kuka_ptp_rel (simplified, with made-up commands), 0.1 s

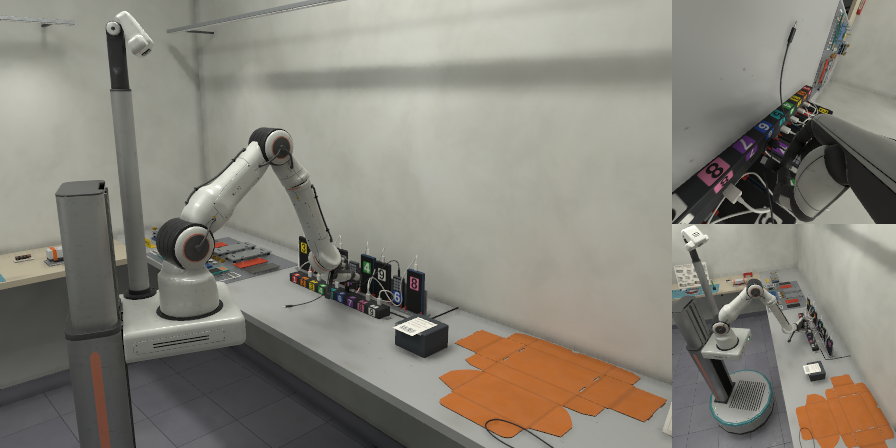R joints -20 44 114 -30 -53 -54, 676 335 874, 89 21 -40, -32 92 -21, 0, tips 24 57 155, 27 74 157, 9 64 89, -15 61 79, -32 59 72. Torso joints 578. Base. Camera -56 -1384 1538, 35 91 -24, 93 -36 -1

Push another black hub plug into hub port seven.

PTP_REL {A1 0.21, A2 0.42, A3 -0.29, A4 -0.11, A5 -0.17, A6 0.01}
